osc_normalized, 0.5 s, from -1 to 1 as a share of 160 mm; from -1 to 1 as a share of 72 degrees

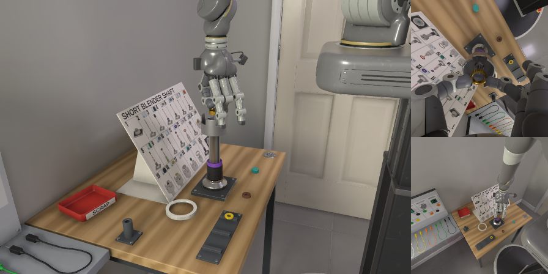R 435 29 1041, 2 0 -100, -74 68 -2, 26, tips 0 -27 158, 30 94 176, 0 22 160, -30 94 177. Base. Camera 139 885 1326, 33 -87 -38, -94 -35 -1

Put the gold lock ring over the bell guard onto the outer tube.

[0.007, 0.005, -0.078, 0.003, 0.015, -0.007, 0.86, 0.000, 0.000, 0.000, 0.000, 0.000, 0.000, 0.000, 0.000, 0.000, 0.000, 0.000, 0.000, 0.000, 0.000, 0.000]
